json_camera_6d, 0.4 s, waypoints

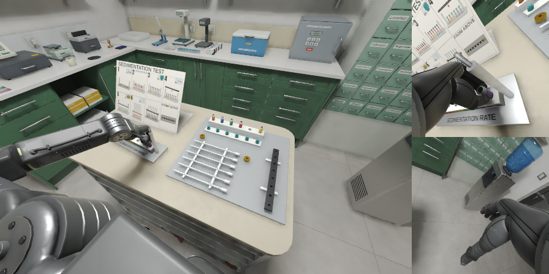R 475 150 246, 0 71 71, 85 -37 38, 81, tips 13 -10 103, 18 89 104, 3 90 105, -11 90 102, -24 88 86. L -250 24 648, 1 69 72, -10 72 -69, 9, tips 13 -29 104, 20 -51 105, 5 -49 104, -9 -36 47, -18 -35 43. Base. Head 29 45. Camera 1396, 0 -71 -70
{"right": {"position": [0.475, 0.150, 0.246], "rotation": [-0.529, -0.600, 0.599, 0.848, -0.372, 0.376], "gripper": 0.081, "thumb": [0.013, -0.010, 0.103], "index": [0.018, 0.089, 0.104], "middle": [0.003, 0.090, 0.105], "ring": [-0.011, 0.090, 0.102], "little": [-0.024, 0.088, 0.086]}, "left": {"position": [-0.250, 0.024, 0.648], "rotation": [0.995, 0.065, -0.081, -0.103, 0.721, -0.686], "gripper": 0.009, "thumb": [0.013, -0.029, 0.104], "index": [0.020, -0.051, 0.105], "middle": [0.005, -0.049, 0.104], "ring": [-0.009, -0.036, 0.047], "little": [-0.018, -0.035, 0.043]}, "base": [0.000, 0.000, 0.000], "head": [0.511, 0.780]}

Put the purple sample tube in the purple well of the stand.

{"right": {"position": [0.475, 0.150, 0.247], "rotation": [-0.529, -0.601, 0.599, 0.848, -0.372, 0.377], "gripper": 0.081, "thumb": [0.013, -0.010, 0.103], "index": [0.018, 0.089, 0.104], "middle": [0.003, 0.090, 0.105], "ring": [-0.011, 0.090, 0.102], "little": [-0.024, 0.088, 0.086]}, "left": {"position": [-0.251, 0.024, 0.648], "rotation": [0.995, 0.064, -0.080, -0.102, 0.720, -0.686], "gripper": 0.011, "thumb": [0.013, -0.028, 0.104], "index": [0.020, -0.053, 0.106], "middle": [0.005, -0.050, 0.104], "ring": [-0.009, -0.036, 0.046], "little": [-0.018, -0.034, 0.044]}, "base": [0.000, 0.000, 0.000], "head": [0.510, 0.780]}
